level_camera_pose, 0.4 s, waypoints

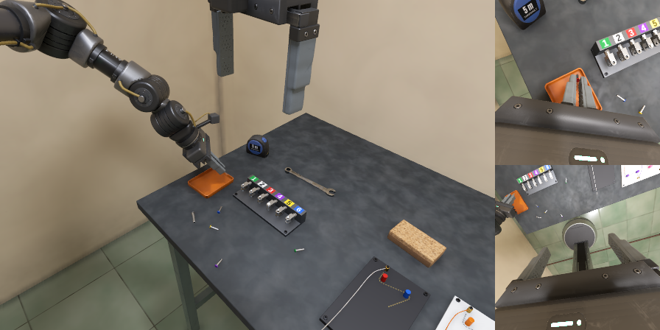R 11 142 334, 0 100 0, 61 0 -79, 110. L -73 568 707, 57 82 8, 14 0 -99, 7. Camera 1420, 1 62 79, 100 -1 0
R503536334500600500561500421110 L482642427557582508514500401007

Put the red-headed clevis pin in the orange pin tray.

L482644427557582508513500401000
